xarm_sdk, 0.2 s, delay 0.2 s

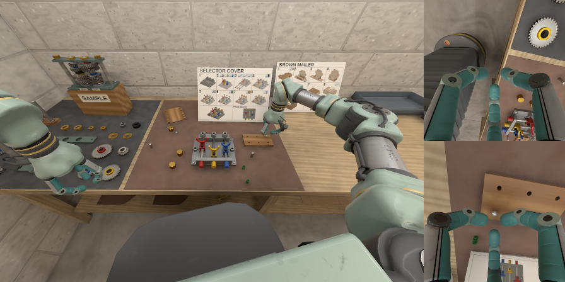R 576 -422 867, 0 0 -100, 54 84 0, 21, tips 0 -19 132, 16 9 132, -17 9 132. L 381 299 991, 0 0 -100, 87 50 0, 23, tips 0 20 147, 17 -10 146, -17 -10 146. Base. Head -12 46. Camera 105 -17 1376, 67 -15 -72, -21 -98 0
right.set_servo_cartesian([575.5, -421.6, 866.7, 180.0, 0.0, 147.3])
right.set_gripper_position(128)
right.move_thumb(0.0, -18.8, 132.3)
right.move_index(15.8, 9.1, 132.1)
right.move_middle(-16.6, 9.3, 132.4)
left.set_servo_cartesian([380.5, 299.2, 991.0, -179.9, 0.2, 120.1])
left.set_gripper_position(140)
left.move_thumb(0.0, 19.7, 146.6)
left.move_index(16.8, -10.0, 146.5)
left.move_middle(-17.4, -9.8, 146.4)
base.move(0.0, 0.0, 0.0)
head.move(-12.3, 46.2)

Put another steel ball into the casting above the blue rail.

right.set_servo_cartesian([575.7, -420.8, 852.2, 180.1, 0.1, 147.3])
right.set_gripper_position(127)
right.move_thumb(0.0, -18.7, 132.3)
right.move_index(15.2, 8.8, 132.0)
right.move_middle(-16.8, 9.3, 132.3)
left.set_servo_cartesian([380.3, 299.2, 991.1, -179.9, 0.2, 120.1])
left.move_thumb(0.0, 19.9, 146.7)
left.move_index(17.0, -10.2, 146.6)
left.move_middle(-17.6, -9.6, 146.5)
base.move(0.0, 0.1, 0.0)
